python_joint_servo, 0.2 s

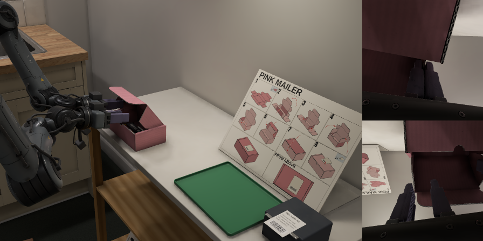R joints 17 13 -68 92 64 -32 4, 551 -45 132, 97 -4 -25, 0 99 -15, 29. L joints 72 15 -145 75 48 -61 101, 644 104 97, 98 -9 -18, 9 100 -3, 6. Torso joints 585. Base. Camera -128 -1024 726, 62 64 -46, 73 -68 3
right.servo_j([0.299, 0.228, -1.190, 1.602, 1.113, -0.561, 0.067])
right.gripper.move(0.029)
left.servo_j([1.257, 0.258, -2.530, 1.313, 0.840, -1.069, 1.762])
left.gripper.move(0.006)
torso.move(0.585)
base.move(0.000, 0.000, 0.000)

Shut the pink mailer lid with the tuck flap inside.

right.servo_j([0.325, 0.280, -1.205, 1.721, 1.072, -0.691, -0.079])
right.gripper.move(0.034)
left.servo_j([1.255, 0.257, -2.529, 1.310, 0.838, -1.068, 1.763])
left.gripper.move(0.000)
